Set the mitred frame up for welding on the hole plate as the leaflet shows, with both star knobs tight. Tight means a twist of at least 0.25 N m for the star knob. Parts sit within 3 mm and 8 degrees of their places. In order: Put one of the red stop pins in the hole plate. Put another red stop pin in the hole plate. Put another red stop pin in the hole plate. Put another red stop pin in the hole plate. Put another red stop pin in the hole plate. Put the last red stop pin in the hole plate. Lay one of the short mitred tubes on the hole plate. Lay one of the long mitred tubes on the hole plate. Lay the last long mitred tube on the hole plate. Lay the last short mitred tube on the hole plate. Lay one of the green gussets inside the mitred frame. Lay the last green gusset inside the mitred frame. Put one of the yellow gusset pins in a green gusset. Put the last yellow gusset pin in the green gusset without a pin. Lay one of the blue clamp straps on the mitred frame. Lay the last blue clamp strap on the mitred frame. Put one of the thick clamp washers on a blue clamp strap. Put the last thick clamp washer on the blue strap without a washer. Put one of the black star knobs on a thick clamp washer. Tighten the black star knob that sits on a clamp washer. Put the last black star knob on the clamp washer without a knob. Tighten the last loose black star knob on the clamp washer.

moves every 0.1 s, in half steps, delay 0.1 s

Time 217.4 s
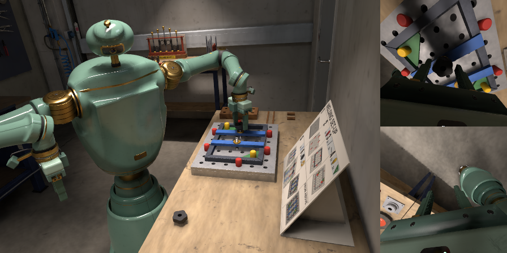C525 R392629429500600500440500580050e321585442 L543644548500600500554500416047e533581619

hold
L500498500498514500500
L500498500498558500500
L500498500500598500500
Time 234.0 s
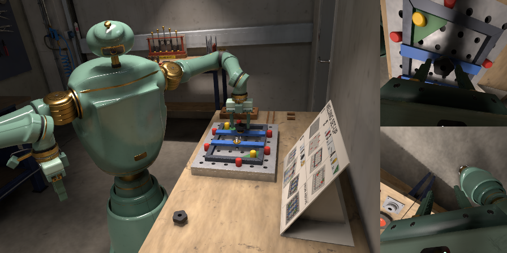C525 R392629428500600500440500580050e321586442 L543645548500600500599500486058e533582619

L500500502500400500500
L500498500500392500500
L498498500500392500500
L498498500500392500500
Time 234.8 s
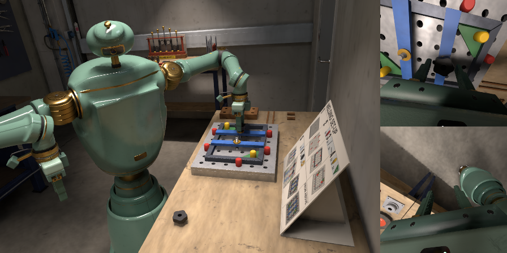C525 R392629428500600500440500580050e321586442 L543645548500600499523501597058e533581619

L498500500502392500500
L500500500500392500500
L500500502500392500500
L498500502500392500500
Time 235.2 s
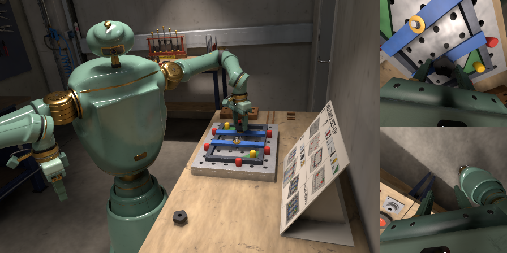C525 R391629428500600500440500580050e321586442 L543645548500600500438500578058e533580619

L500498500500390500500e500506502
L500498500500392502500
L500500500500392502500
L498500502502392500500
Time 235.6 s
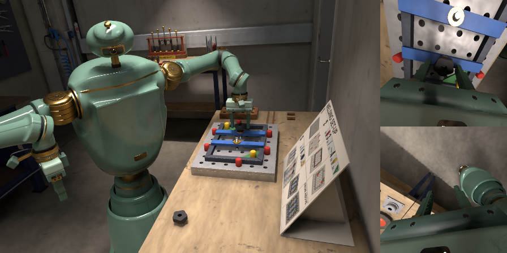C525 R392629428500600500440500580050e321586442 L543645548500600500402500518058e533581619

L500498500502392500500
L500500500500392500500
L500500500500390500500
L498498502500392500500
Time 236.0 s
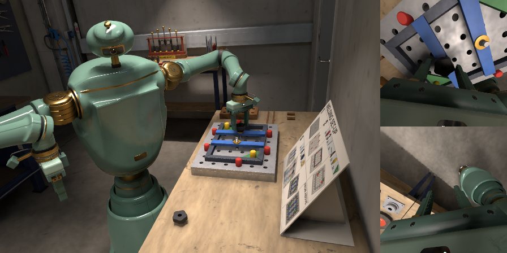C525 R392629428500600500440500580050e321586442 L543645548500600500419500442058e533580619

L498498500500392500500
L500500500500392500500
L500500500500404500500
L500500500500428500480
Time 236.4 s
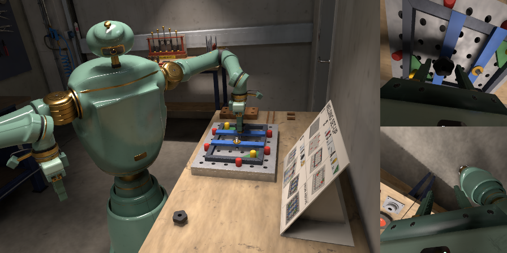C525 R392629428500600500440500580050e321586442 L543645548500600500493500400058e533579619

L500498500500456500500
hold
L500498502500496500500
L500498502500500500491
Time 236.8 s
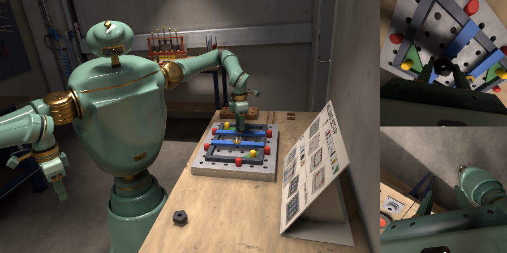C525 R391629428500600500440500580050e321586442 L543645548500600500513500401046e533579619

L500498500500532500500
L500498500500578500500
L500498500500608500500
L500498502500616500500
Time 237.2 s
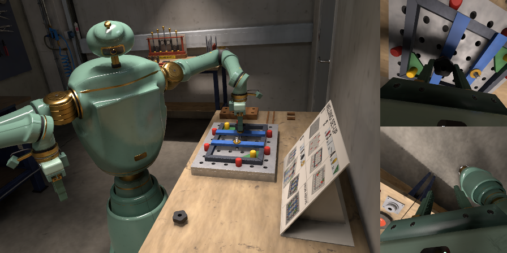C525 R392629428500600500440500580050e321586442 L543645548500600500465500406046e533579619

L500498502498618500500e498506502
L500498502500618500500
L500498502498618500500
L500498502498618500500
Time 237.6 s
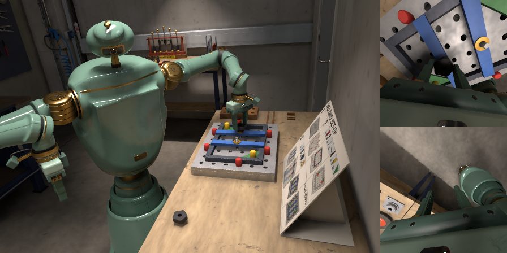C525 R391629428500600500440500580050e321586442 L543645548500600500410500457046e533581619

L500498502500618500500
L500498502500618500500
L500498502500616500500
L500498502500616500500
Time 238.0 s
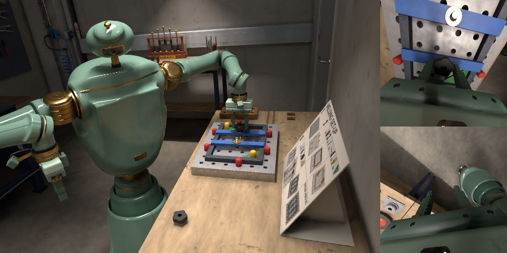C525 R391629428500600500440500580050e321586442 L543645548500600500414500551046e533581619

L502498502500620500500
L502498502500620500500
L502498502500618500500
L502498502500618500500
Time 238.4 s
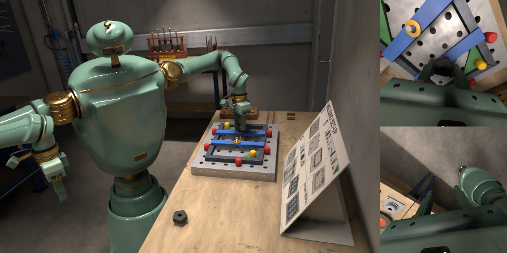C525 R391629428500600500440500580050e321586442 L543645548500600500474500597046e533581619

L502498502498618500500
L502498502498618500500
L502498502498618500500
L502498500498620500500
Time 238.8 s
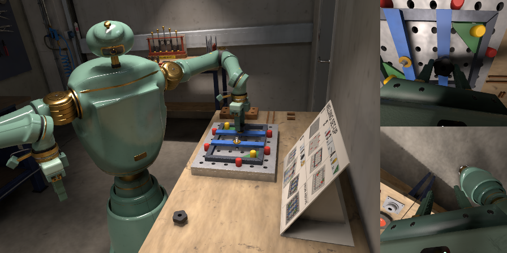C525 R391629428500600500440500580050e321586442 L543646548500600500558500582046e533581619

L502498500498618500500
L502498500498616500500e500508502
L502498500498602502500
L502498500498578502500
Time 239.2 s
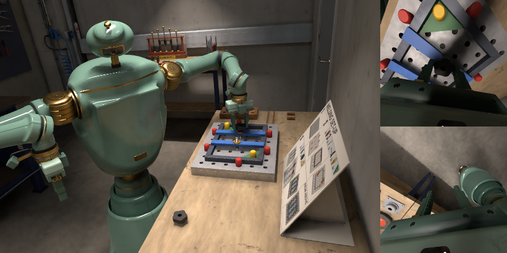C525 R391629428500600500440500580050e321586442 L543646548500600500600500509046e533581619

L500498500498550502500
hold
L500498500500504502500
hold
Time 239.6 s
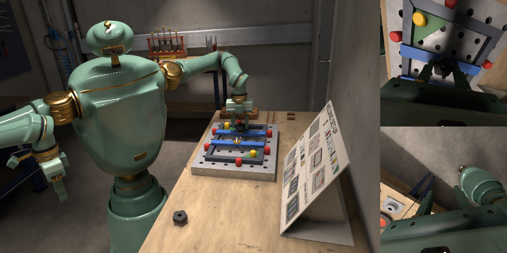C525 R391629429500600500440500580050e321586442 L543646548500600500598500478046e533582619

hold
L500498500500500502514
L500498500500500502511
hold
L500500500500498500500
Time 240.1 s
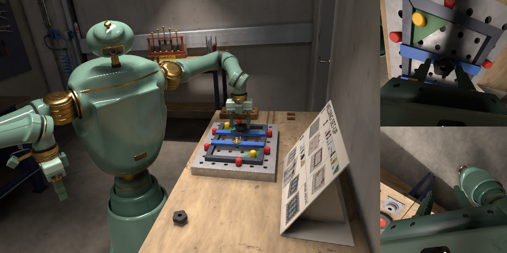C525 R392629428500600500440500580050e321586442 L543645548500600500598500478057e533582619

hold
L498500500500470500500
L498500500500424500500
L500498502500394500500
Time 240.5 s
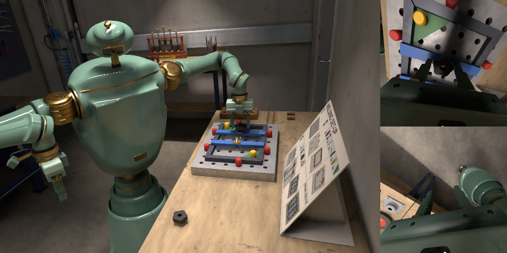C525 R391629428500600500440500580050e321586442 L543646548500600500600500495057e533582619

L500498502500388500500
L498500500500386500500
L498500500500386500500
L500498500500386500500
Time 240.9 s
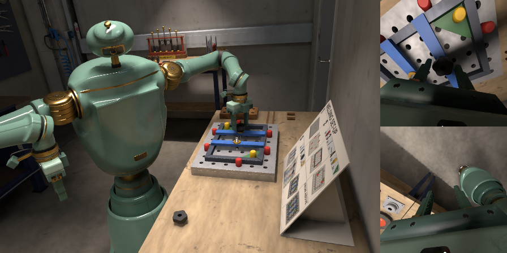C525 R391629428500600500440500580050e321586442 L543646548500600500571500571057e533581619

L500498500500386500500
L500500500500386500500
L500500500500386502500
L500498500502388502500
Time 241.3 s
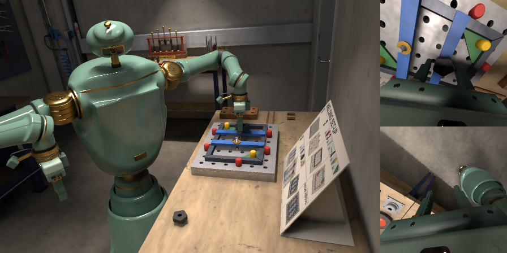C525 R391629428500600500440500580050e321586442 L543646548500600499504501600057e533580619

L498500502502386500500
L500500500502386500500
L500498500500386500500e500506502
L500498500500386500500
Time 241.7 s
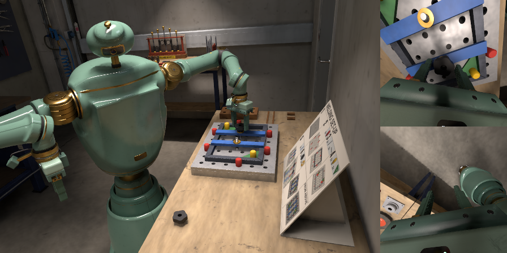C525 R391629428500600500440500580050e321586442 L543646548500600500428500569057e533580619

L498500500500388500500
L498502502500386500500
L500500502500384500500
L500498500500386502500
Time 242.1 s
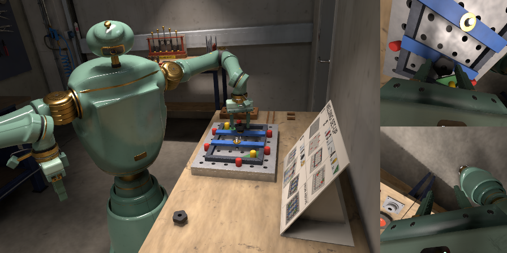C525 R391629428500600500440500580050e321586442 L543646548500600499402500480057e533580619

L500498500500388502500
L500500500502386500500
L500500500502386500500
L498498500500386500500
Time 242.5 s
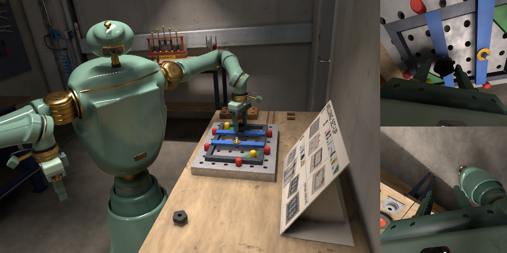C525 R391629428500600500440500580050e321586442 L543646548500600500450500413057e533580619

L498498500500388500500
L498500500500402500500
L500500500500424500480
L500498502500452500500
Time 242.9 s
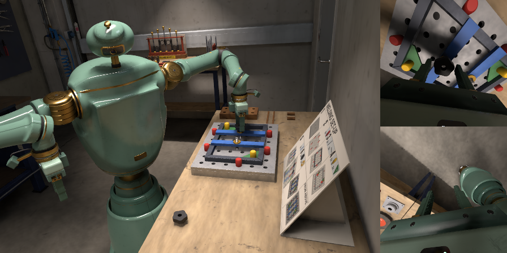C525 R391629428500600500440500580050e321586442 L543646548500600500524500403057e533579619

hold
hold
hold
L500498500500528500500
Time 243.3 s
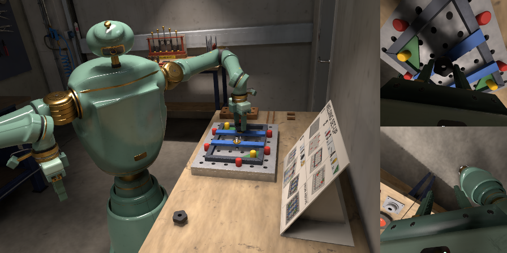C525 R391629428500600500440500580050e321586442 L543646548500600500538500408047e533579619

L500498500500570500500
L500498502500598500500
L500498502498606500500
L500498502498606500500e498506502
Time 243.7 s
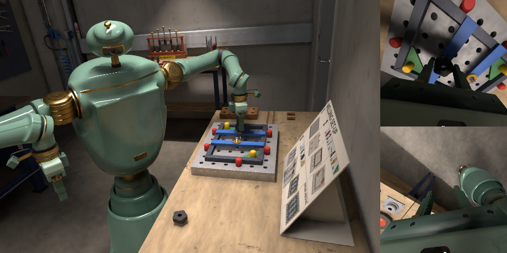C525 R392629428500600500440500580050e321586442 L543646548500600500495500400047e533579619

L500498502498608500500
L500498500498608500500
L500498502498608500500
L500498502498606500500
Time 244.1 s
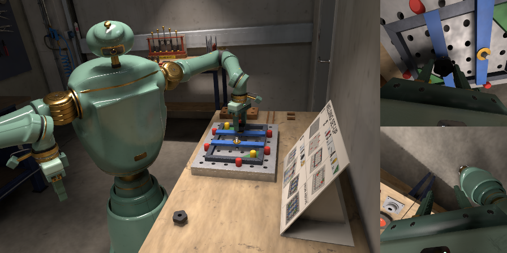C525 R391629428500600500440500580050e321586442 L543646548500600500425500434047e533581619

L500498502498608500500
L500498502498606502500
L500498502498608502500
L500498502500608502500
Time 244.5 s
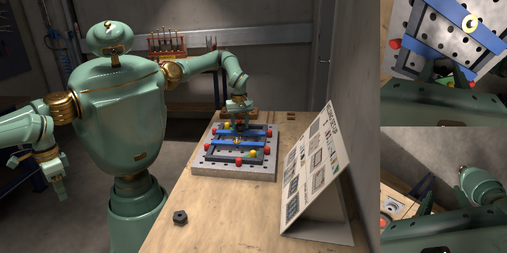C525 R391629428500600500440500580050e321586442 L543646548501600500401501517047e533580619

L500498502500608502500
L500498502500606502500
L500498502500608500500
L500498502500606500500
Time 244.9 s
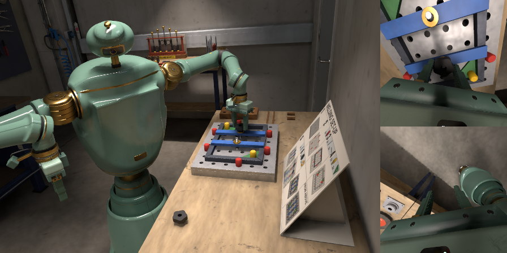C525 R391629428500600500440500580050e321586442 L543646548500600500436500577047e533580619

L502498502500606500500
L502498502500608500500
L502498502500608500500
L502498502500606500500
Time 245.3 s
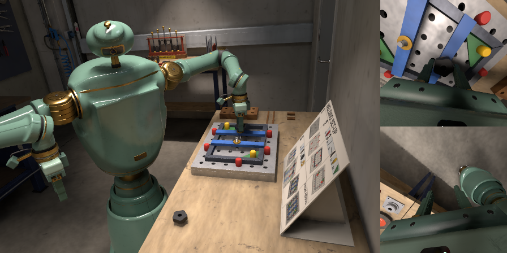C525 R391629428500600500440500580050e321586442 L543646548500600500511500599047e533580619

L502498502500608500500
L502498500500600500500e502508500
L502498500500586500500
L502498500500570500500
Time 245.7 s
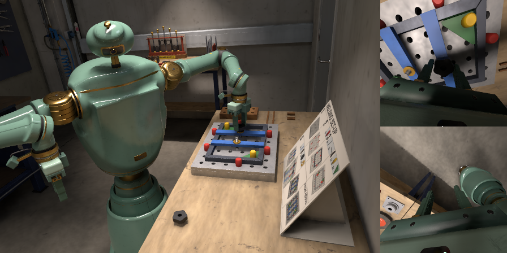C525 R391629429500600500440500580050e321586442 L543646548500600500582500557047e533581619

L502498500500554500500
L500498500500546500500
L500498500500544500500
L500498500498544500500
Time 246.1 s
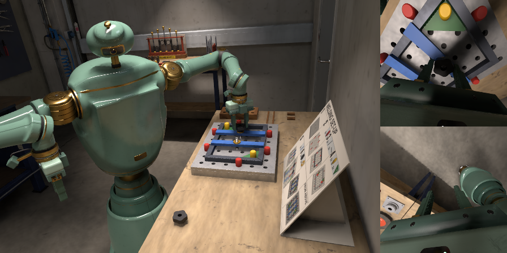C525 R392629429500600500440500580050e321586442 L543646548500600500598500520047e533581619

L500498500498544500500
L500498500500534500500
hold
hold
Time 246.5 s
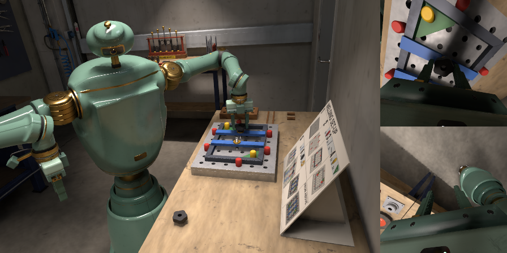C525 R391629428500600500440500580050e321586442 L543646548500600500600500495047e533581619

L500498500500502500514
L500498500500502500511
hold
L500498500500486502500
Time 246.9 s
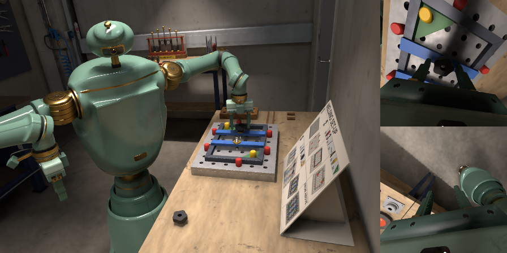C525 R391629428500600500440500580050e321586442 L543646548500600500600500493058e533581619

L500498502500466502500
L500500502500458500500
L500500500500464498480
L498498500500478500500
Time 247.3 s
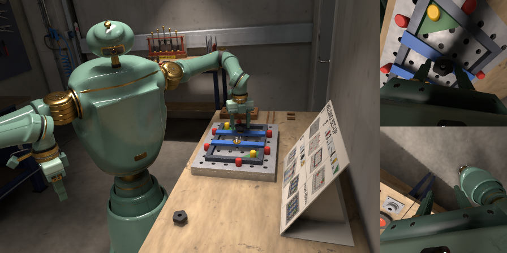C525 R391629428500600500440500580050e321586442 L543646548499600500599501516047e533581619

hold
L502498500500508498500
L502498500500526498500
L502498500500538500500
